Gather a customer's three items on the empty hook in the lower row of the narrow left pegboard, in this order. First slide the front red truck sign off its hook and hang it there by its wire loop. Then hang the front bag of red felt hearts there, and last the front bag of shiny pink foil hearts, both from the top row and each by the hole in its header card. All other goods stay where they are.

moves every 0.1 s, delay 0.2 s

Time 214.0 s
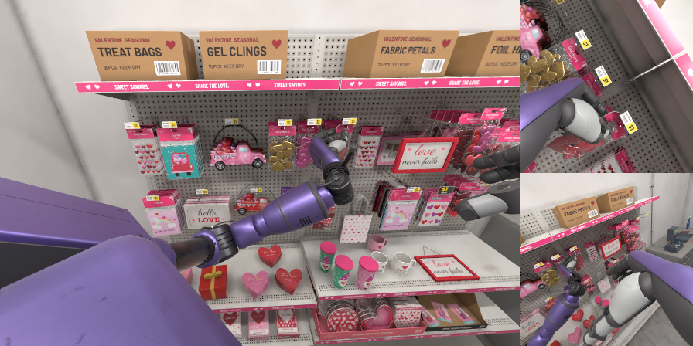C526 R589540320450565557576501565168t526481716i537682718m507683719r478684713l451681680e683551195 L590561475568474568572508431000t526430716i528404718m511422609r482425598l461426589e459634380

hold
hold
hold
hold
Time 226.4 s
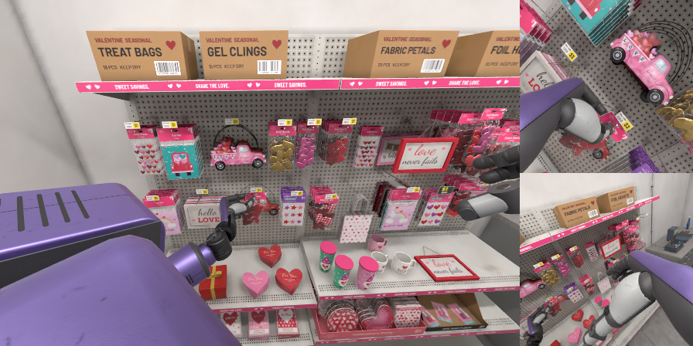C526 R589540320450565557576501565168t526481716i537682718m507683719r478684713l451681680e684551195 L487646476572505569570500428000t526431716i528404718m511422609r482425598l461426589e370663318

L499501502500499500500e526513503
L499501502500498500500e529514502
L499503501500497500500e531515501
L500503501500496500500e533515501
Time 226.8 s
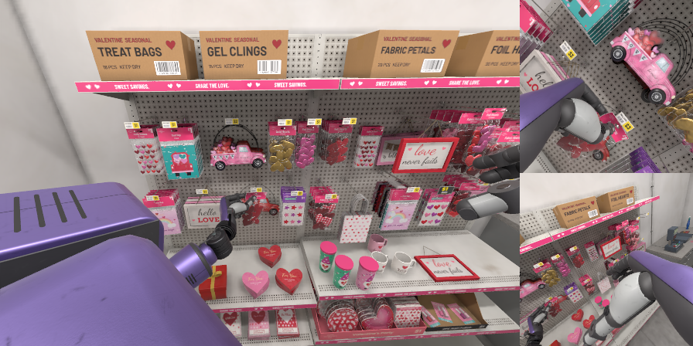C526 R589540320450565557576501565168t526481716i537682718m507683719r478684713l451681680e684550195 L487647477571505570570500429000t526431716i528404718m511422609r482425598l461426589e376667315

L500503501500496499500e534515501
L500501502501497499500e535514501
L500500503501496500500e537514501
L499500503500495500500e539514502
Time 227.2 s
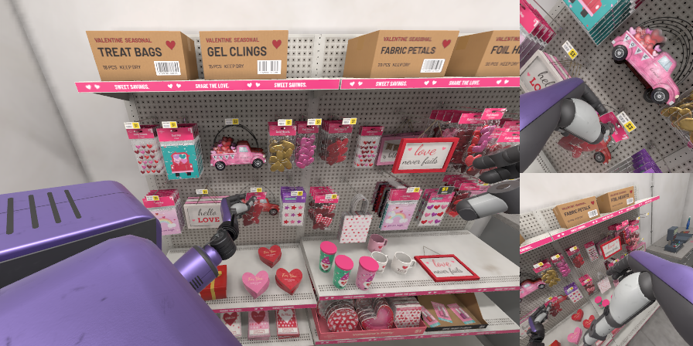C526 R589540320450565557576501565168t526481716i537682718m507683719r478684713l451681680e684550195 L487648479568505573573500432000t526431716i528404718m511422609r482425598l461426589e385672311

L500500503500495499500e540513502
L501500503500495499500e540511503
L500500503500495500500
L500500503500496500500
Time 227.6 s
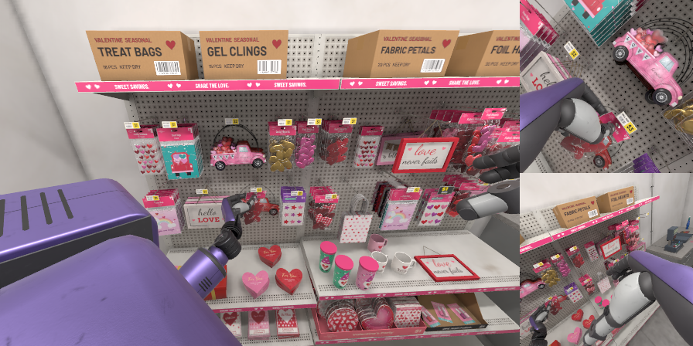C526 R589540320450565557576501565168t526481716i537682718m507683719r478684713l451681680e684550195 L487649481563505577577500437000t526431716i528403718m511422609r482425598l461426589e397677308

L499500501
L499499500500499499500
L498499499
hold
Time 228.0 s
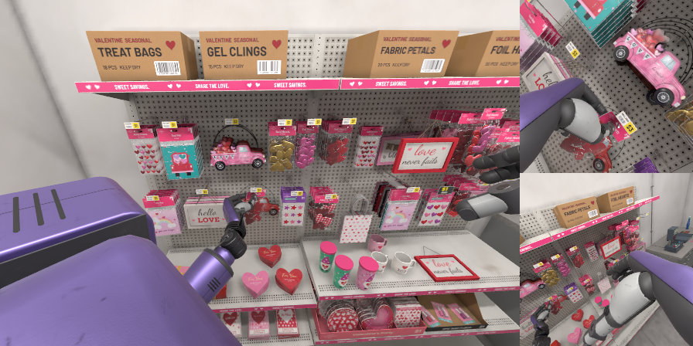C526 R589540320450565557576501565168t526481716i537682718m507683719r478684713l451681680e683551195 L487649483560505580580500440000t526431716i528403718m511422609r482425598l461426589e402678307

hold
hold
hold
hold
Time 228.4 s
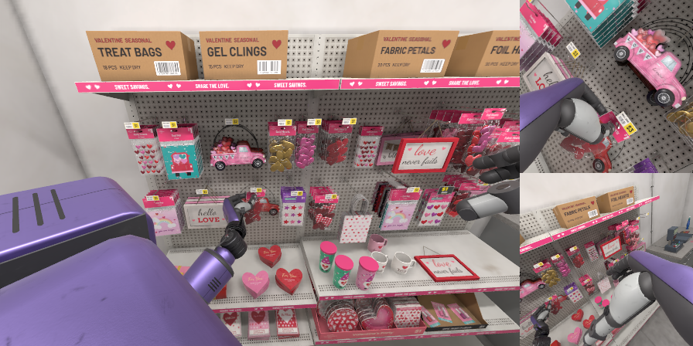C526 R589540320450565557576501565168t526481716i537682718m507683719r478684713l451681680e684551195 L487649483559504580580500440000t526431716i528403718m511422609r482425598l461426589e402678307

hold
hold
hold
hold
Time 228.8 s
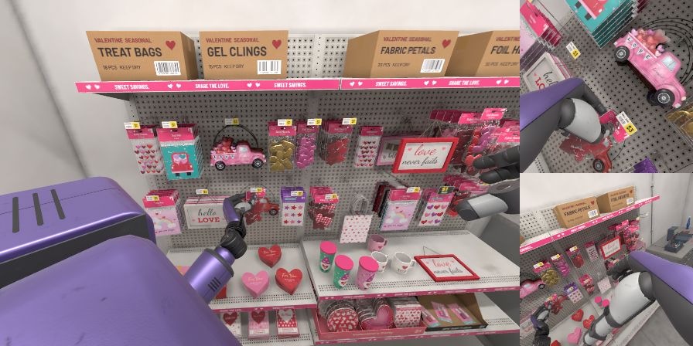C526 R589540320450565557576501565168t526481716i537682718m507683719r478684713l451681680e684551195 L487649483559504580580500440000t526431716i528403718m511422609r482425598l461426589e402678307

hold
hold
hold
hold
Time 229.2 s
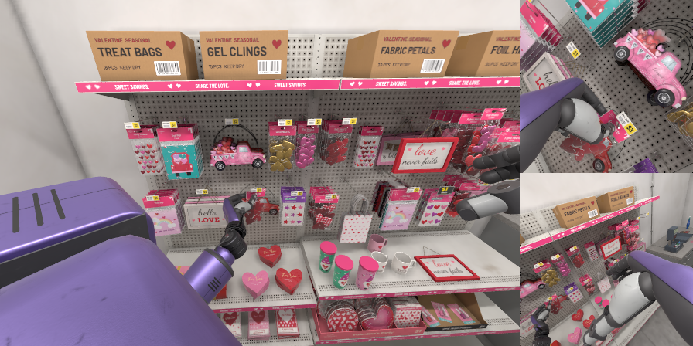C526 R589540320450565557576501565168t526481716i537682718m507683719r478684713l451681680e684551195 L487649483560504580580500440000t526431716i528403718m511422609r482425598l461426589e402678307

hold
hold
hold
hold
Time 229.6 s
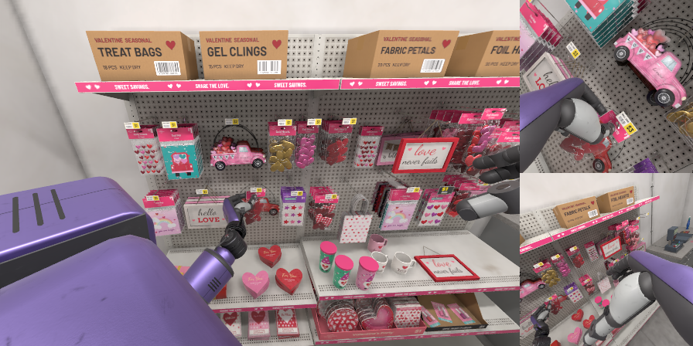C526 R589540320450565557576501565168t526481716i537682718m507683719r478684713l451681680e684551195 L487649483559504580580500440000t526431716i528403718m511422609r482425598l461426589e402678307

hold
hold
hold
hold
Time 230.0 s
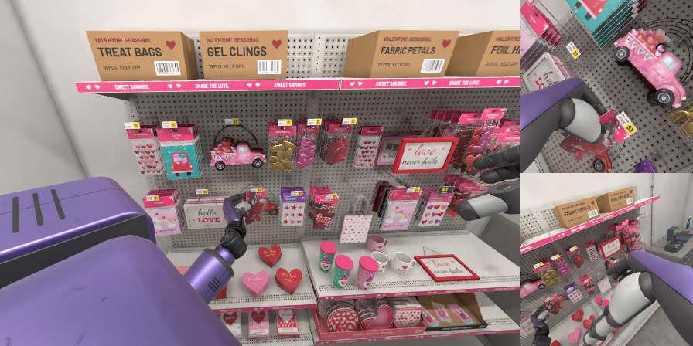C526 R589540320450565557576501565168t526481716i537682718m507683719r478684713l451681680e684551195 L487649483559504580580500440000t526431716i528403718m511422609r482425598l461426589e402678307

hold
hold
hold
hold
hold
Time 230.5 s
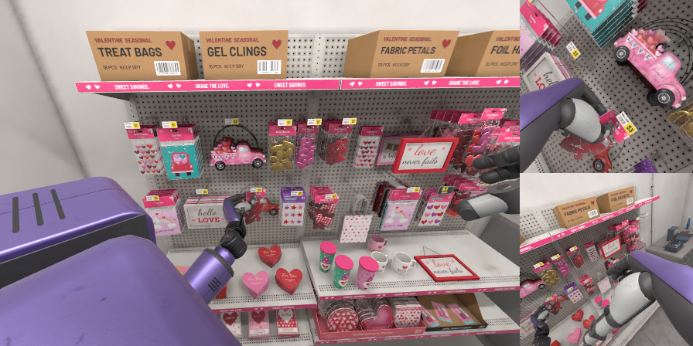C526 R589540320450565557576501565168t526481716i537682718m507683719r478684713l451681680e684551195 L487649483559504580580500440000t526431716i528403718m511422609r482425598l461426589e402678307

hold
hold
hold
hold
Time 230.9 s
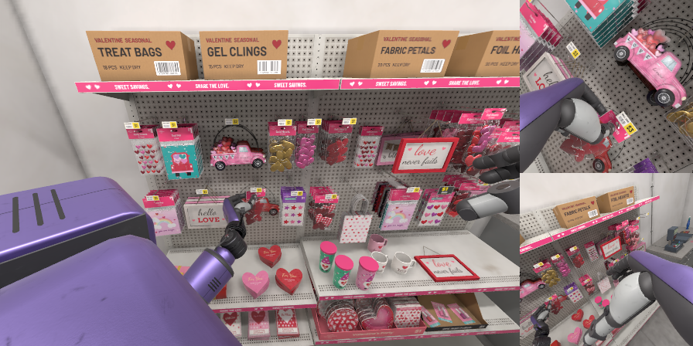C526 R589540320450565557576501565168t526481716i537682718m507683719r478684713l451681680e684551195 L487649483560504580580500440000t526431716i528403718m511422609r482425598l461426589e402678307

hold
hold
hold
hold
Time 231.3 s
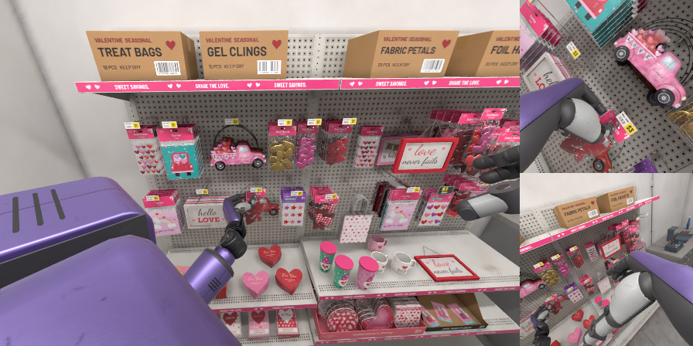C526 R589540320450565557576501565168t526481716i537682718m507683719r478684713l451681680e684551195 L487649483559504580580500440000t526431716i528403718m511422609r482425598l461426589e402678307

hold
hold
hold
hold
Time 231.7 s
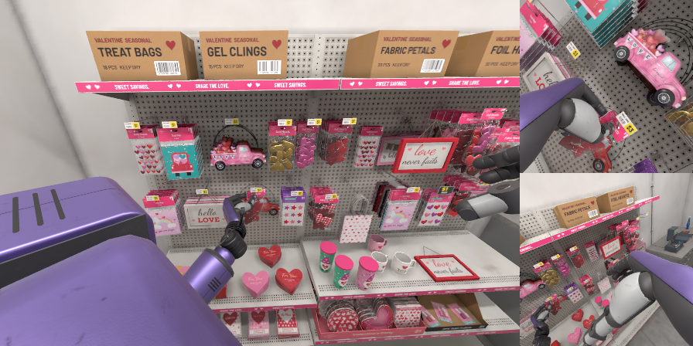C526 R589540320450565557576501565168t526481716i537682718m507683719r478684713l451681680e684551195 L487649483559504580580500440000t525430716i528403718m511422609r482425598l461426589e402678307

hold
hold
hold
hold
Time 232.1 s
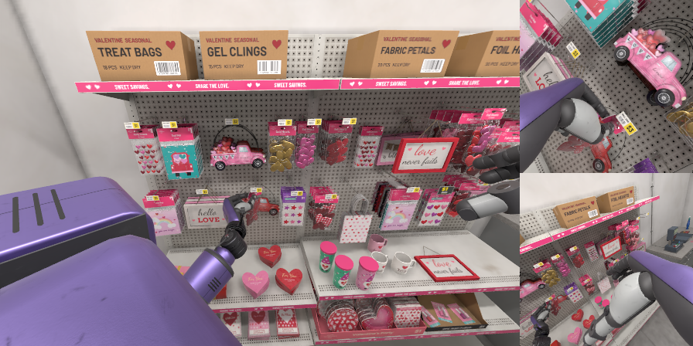C526 R589540320450565557576501565168t526481716i537682718m507683719r478684713l451681680e684551195 L487649483559504580580500440000t526430716i529404718m511422609r482425598l461426589e402678307

hold
hold
hold
hold
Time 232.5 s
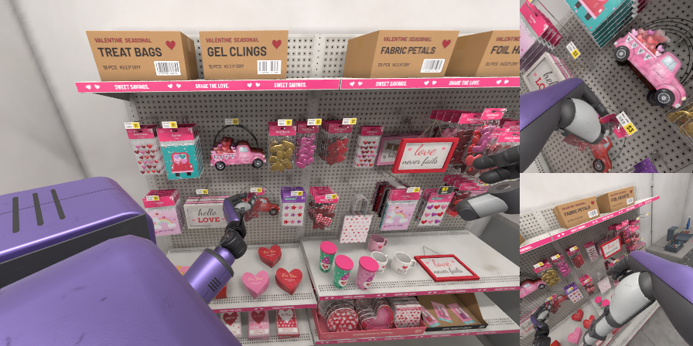C526 R589540320450565557576501565168t526481716i537682718m507683719r478684713l451681680e684551195 L487649483559504580580500440000t525430715i529404718m511422609r482425598l461426589e402678307

hold
hold
hold
hold
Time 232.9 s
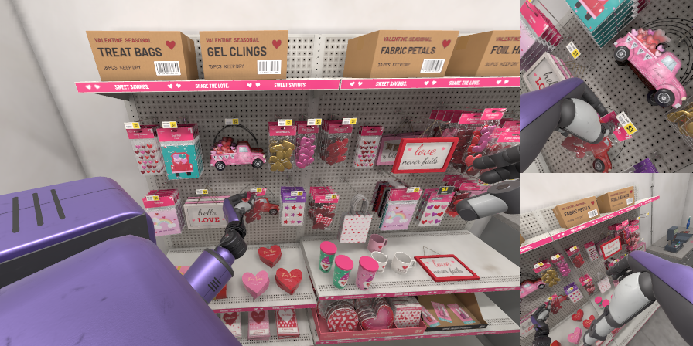C526 R589540320450565557576501565168t526481716i537682718m507683719r478684713l451681680e684551195 L487649483559504580580500440000t527430716i529404718m511422609r482425598l461426589e402678307

hold
hold
hold
hold
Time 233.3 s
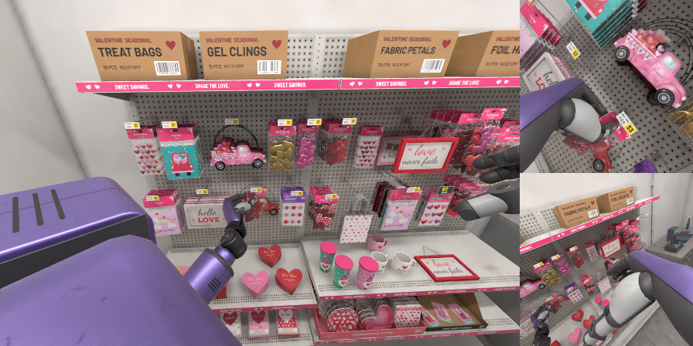C526 R589540320450565557576501565168t526481716i537682718m507683719r478684713l451681680e684551195 L487649483559504580580500440000t527430716i529404718m511422609r482425598l461426589e402678307

hold
hold
hold
hold
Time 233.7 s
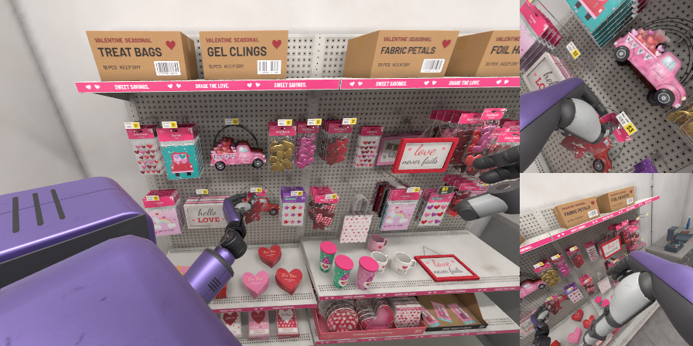C526 R589540320450565557576501565168t526481716i537682718m507683719r478684713l451681680e684551195 L487649483559504580580500440000t526430716i528404718m511422609r482425598l461426589e402678307

hold
hold
hold
hold
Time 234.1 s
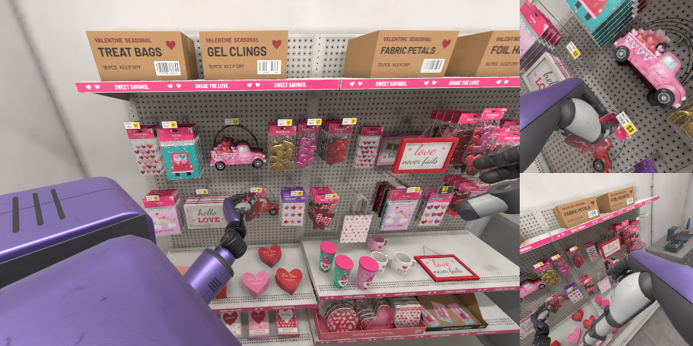C526 R589540320450565557576501565168t526481716i537682718m507683719r478684713l451681680e684551195 L487649483559504580580500440000t526430716i528404718m511422609r482425598l461426589e402678307

hold
hold
hold
hold
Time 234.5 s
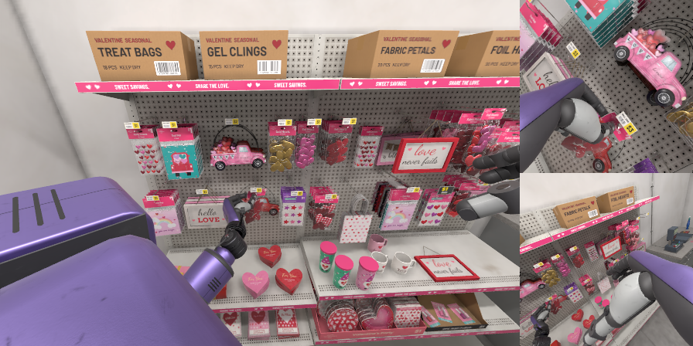C526 R589540320450565557576501565168t526481716i537682718m507683719r478684713l451681680e684551195 L487649483559504580580500440000t526430716i528404718m511422609r482425598l461426589e402678307

hold
hold
hold
hold
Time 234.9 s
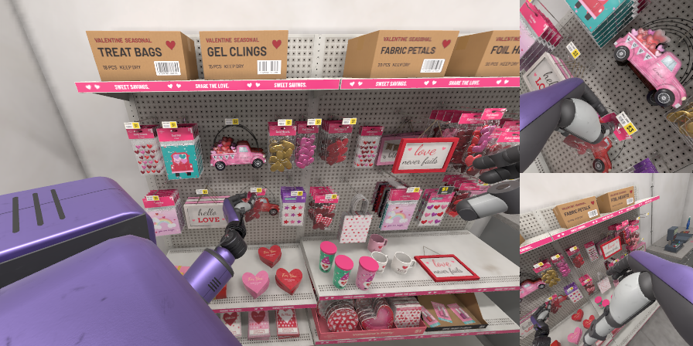C526 R589540320450565557576501565168t526481716i537682718m507683719r478684713l451681680e684551195 L487649483559504580580500440000t526430716i528404718m511422609r482425598l461426589e402678307

hold
hold
hold
hold
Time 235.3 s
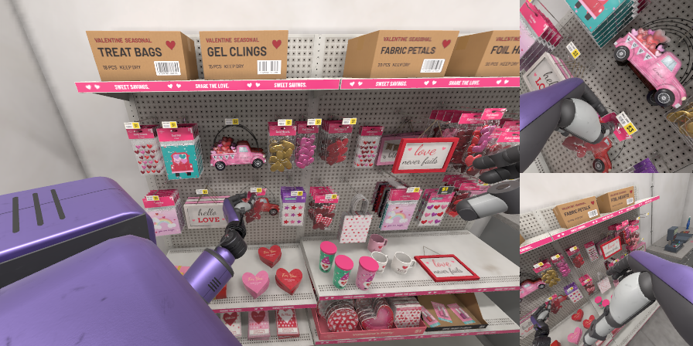C526 R589540320450565557576501565168t526481716i537682718m507683719r478684713l451681680e684551195 L487649483559504580580500440000t526430716i529404718m511422609r482425598l461426589e402678307

hold
hold
hold
hold
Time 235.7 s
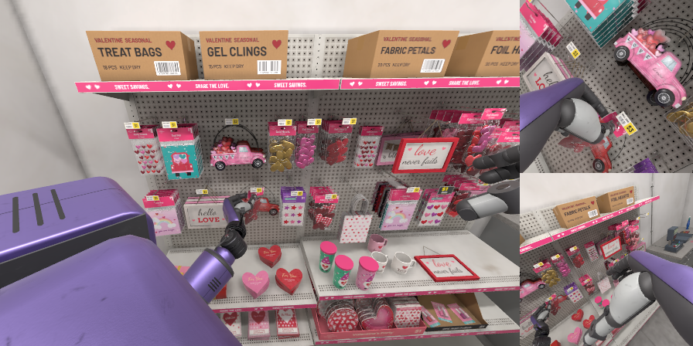C526 R589540320450565557576501565168t526481716i537682718m507683719r478684713l451681680e684551195 L487649483559504580580500440000t527430716i529404718m511422609r482425598l461426589e402678307

hold
hold
hold
hold
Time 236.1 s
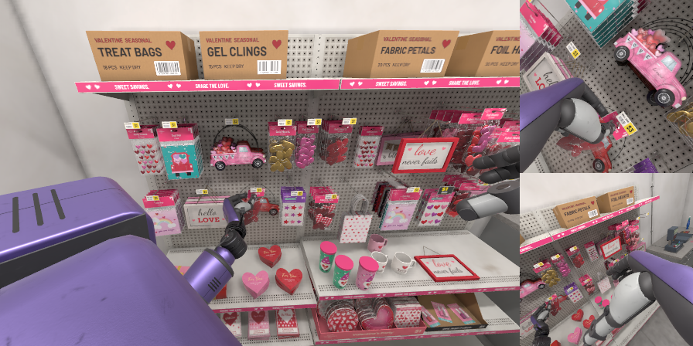C526 R589540320450565557576501565168t526481716i537682718m507683719r478684713l451681680e684551195 L487649483559504580580500440000t528430716i529404718m511422609r482425598l461426589e402678307

hold
hold
hold
hold
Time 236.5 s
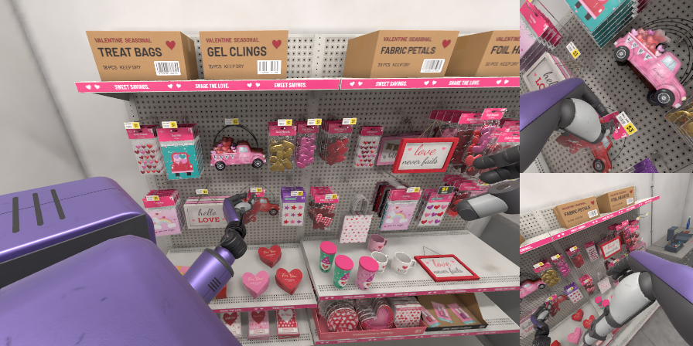C526 R589540320450565557576501565168t526481716i537682718m507683719r478684713l451681680e684551195 L487649483559504580580500440000t528430716i529404718m511422609r482425598l461426589e402678307

hold
hold
Lt500496499i501505499m500500502r500500501l501501501
Lt499501500i500501500m500499506r500501503l502503504
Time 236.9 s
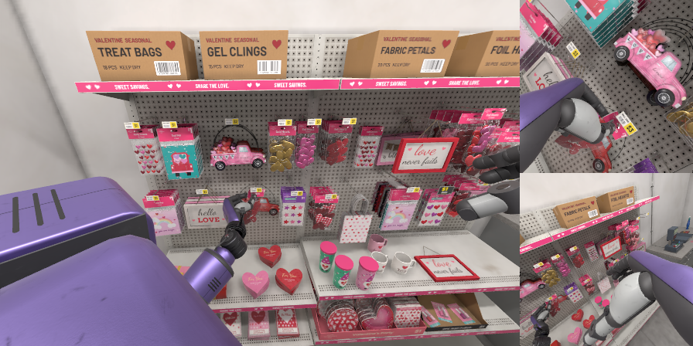C526 R589540320450565557576501565168t526481716i537682718m507683719r478684713l451681680e684551195 L487649483559504580580500440000t528430716i529404718m511422609r482425598l461426589e402678307

L497499498t499510501i499491501m500502515r500502509l501502508
L492499497t499513502i498488502m500502511r500503510l501503509
L487499496t499513502i498488502m500501507r500502507
L483498494500499500500t500508501i499492501m500500504r500501504l500501503
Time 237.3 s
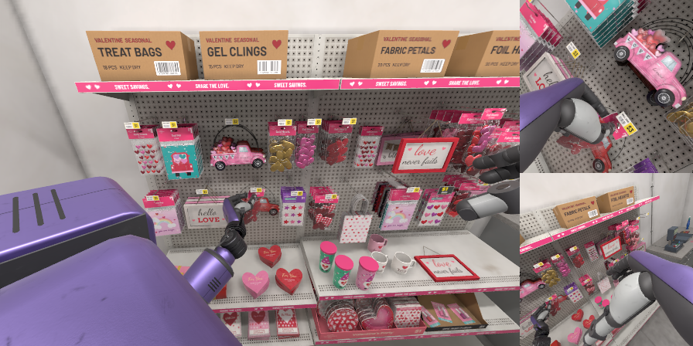C526 R589540320450565557576501565168t526481716i537682718m507683719r478684713l451681680e683551195 L486649482559505580580500440000t527435716i528400718m511423620r483427604l462429595e401678307

L482498489500497500500t500507500i499493500m500500504r500500504l500500503
L486498482500497500500t500507500i499493500m499500504l501500503
L494497474501496500500t500504500m499500503r500500504l501500503e515506487
L503497468501495500500t500509500i500491500m499501503r500501503l501500502e523508483
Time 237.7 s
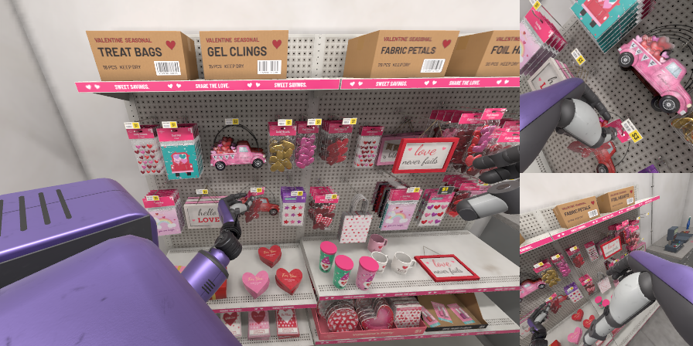C526 R589540320450565557576501565168t526481716i537682718m507683719r478684713l451681680e684551195 L479649479558505582582500442015t526447718i527389720m511423627r483428611l462431600e398678301

L511495465501494499500l501501502e533510482
L518493464501493499500r500501502e530508492
L519492470501494499500i500497500m499500500e518504508
L514494480501496499500e506500519
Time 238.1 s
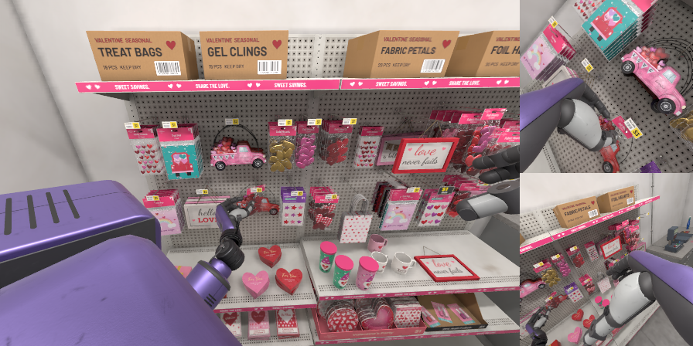C526 R589540320450565557576501565168t526481716i537682718m507683719r478684713l451681680e684551195 L481647465551506586586500449028t526456718i527381720m510424630r483429615l463431603e404681291

L508497490e500498522
Le500498517
Li500500499m499500500
hold
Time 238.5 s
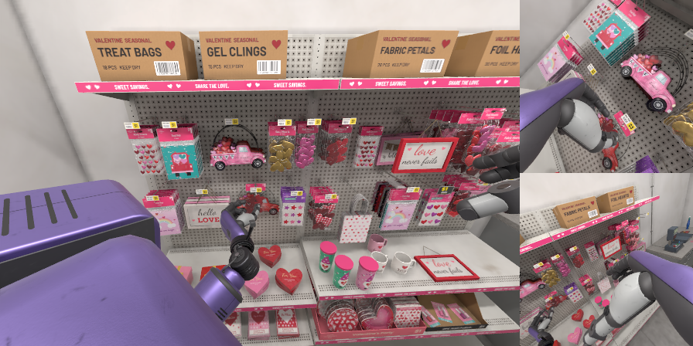C526 R589540320450565557576501565168t526481716i537682718m507683719r478684713l451681680e684551195 L486645458545505589589500455030t526457718i528379720m510424630r483429616l463432604e404681293

hold
L499499498500500500500i500499500m499500500
Lm498500500
Li500499501
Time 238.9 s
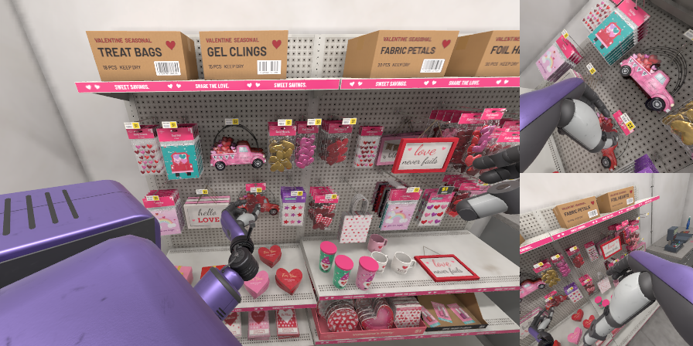C526 R589540320450565557576501565168t526481716i537682718m507683719r478684713l451681680e684551195 L486645458547504588588500453030t526457718i528380719m509424630r483429616l463432604e403680293

Li501499501
Li501500500m498500500
Li502500500
Li500500499
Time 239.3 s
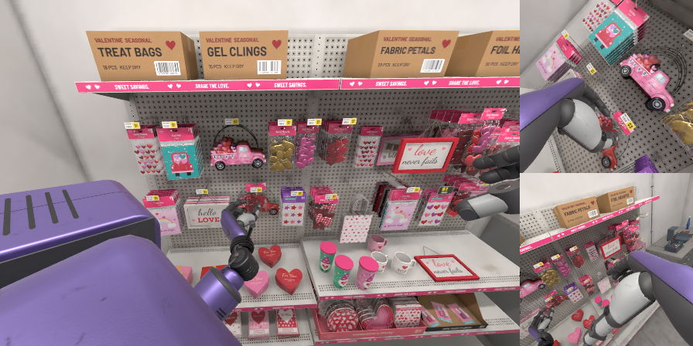C526 R589540320450565557576501565168t526481716i537682718m507683719r478684713l451681680e684551195 L486645458546505588589500453030t526457718i531379720m507424630r483429616l463432604e403680293

Li499500500m499500500
Li499500500m499500500
Lm498500500
Li500500499
Li500500499m498500500
Li500499500
Li500500501m498500500
hold
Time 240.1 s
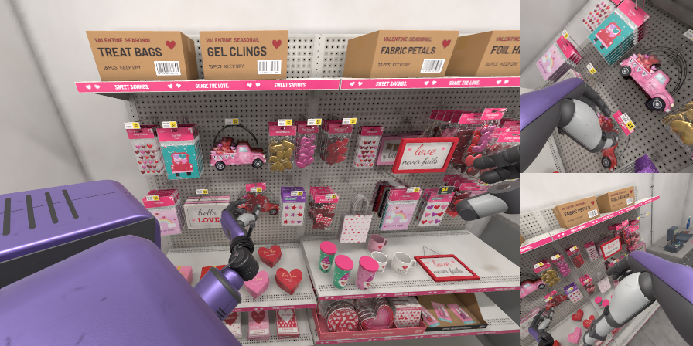C526 R589540320450565557576501565168t526481716i537682718m507683719r478684713l451681680e684551195 L486645458546505588589500453030t526457718i534378720m504424630r483429616l463432604e403680293

Li500501500m498500500
Le506500514
L499499499e499498521
Li499500500e493496527
Le491494529
Le491493529
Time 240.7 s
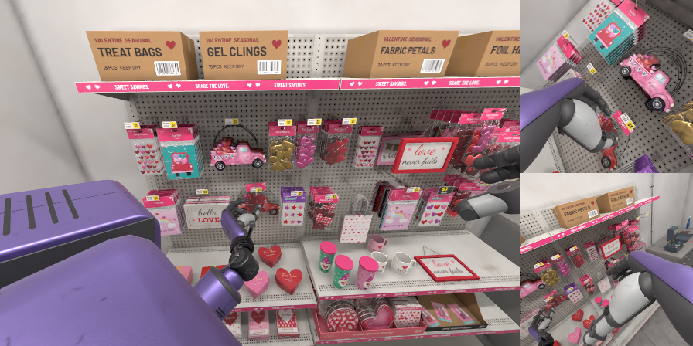C526 R589540320450565557576501565168t526481716i537682718m507683719r478684713l451681680e683551195 L486645457546504589589500454030t526457718i535379720m503424629r483429616l463432604e398679297

Le491492530
Le492492530
Le493492529
Lt500504500i502498500e494491529
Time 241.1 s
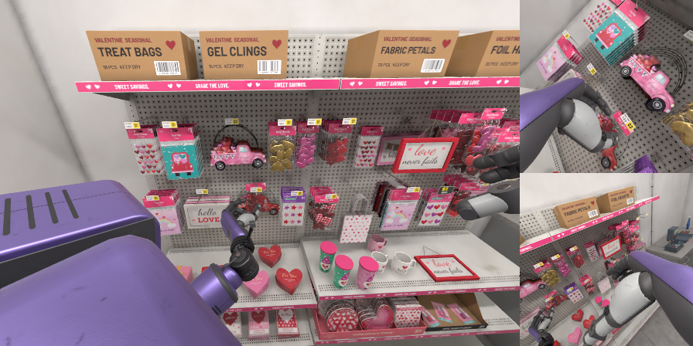C526 R589540320450565557576501565168t526481716i537682718m507683719r478684713l451681680e684551195 L486645457546504589589500454030t526457718i535378720m503424629r483429616l463432604e391675306

L502497499501500502500t500505500i502495500
L505494498503499505500e510499518
L511489495506498510500e517501519
L517484493509497515500e524503521
